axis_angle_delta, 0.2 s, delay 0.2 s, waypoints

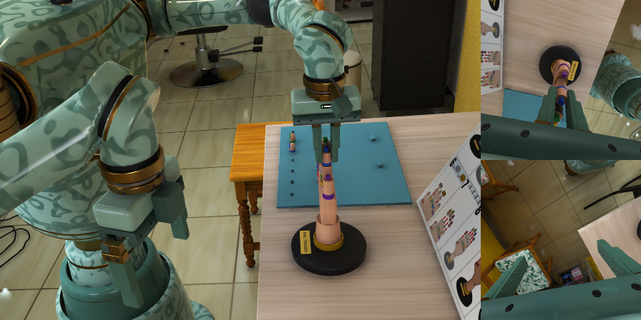R 439 -363 1045, 0 0 -100, 0 100 0, 110. L 559 16 983, 0 0 -100, -95 -30 0, 16. Base. Camera 741 -744 1463, -36 77 -52, 93 36 -11

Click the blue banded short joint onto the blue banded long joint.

right position: 0.1 0.0 0.0
left position: 0.1 0.0 -0.5; rotation: -0.66 -0.16 -0.73 0.8; gripper: 0.0
base: 0.0 0.0 0.0
